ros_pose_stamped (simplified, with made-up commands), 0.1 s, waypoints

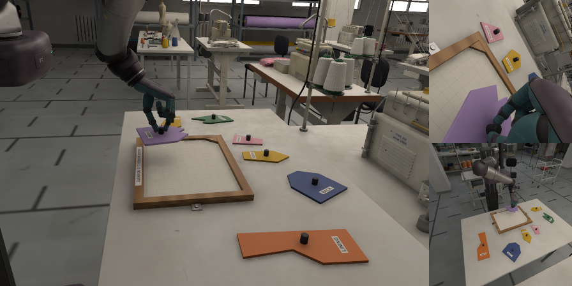R 411 47 103, 2 -30 -95, 100 8 0, 3, tips 15 33 124, 16 57 125, 7 44 69, -10 40 61, -20 39 55. Base. Camera 310 -785 427, 27 87 -40, 96 -27 4
pose: {position: {x: 0.4106, y: 0.0475, z: 0.1029}, orientation: {x: 0.669, y: 0.728, z: -0.106, w: 0.112}}
gripper: {position: 0.0028}
thumb: {thumb_x: 0.0154, thumb_y: 0.0329, thumb_z: 0.1238}
index: {index_x: 0.0162, index_y: 0.0574, index_z: 0.1253}
middle: {middle_x: 0.0067, middle_y: 0.0439, middle_z: 0.0693}
ring: {ring_x: -0.0096, ring_y: 0.0397, ring_z: 0.0605}
little: {little_x: -0.0203, little_y: 0.0385, little_z: 0.0545}
base: {forward: 0.0000, left: 0.0000, turn_left: 0.000}

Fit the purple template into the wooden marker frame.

pose: {position: {x: 0.4187, y: 0.0910, z: 0.0873}, orientation: {x: 0.737, y: 0.657, z: -0.121, w: 0.103}}
gripper: {position: 0.0000}
thumb: {thumb_x: 0.0167, thumb_y: 0.0436, thumb_z: 0.1205}
index: {index_x: 0.0179, index_y: 0.0467, index_z: 0.1215}
middle: {middle_x: 0.0066, middle_y: 0.0438, middle_z: 0.0697}
ring: {ring_x: -0.0099, ring_y: 0.0400, ring_z: 0.0611}
little: {little_x: -0.0197, little_y: 0.0385, little_z: 0.0542}
base: {forward: -0.0004, left: 0.0003, turn_left: 0.000}
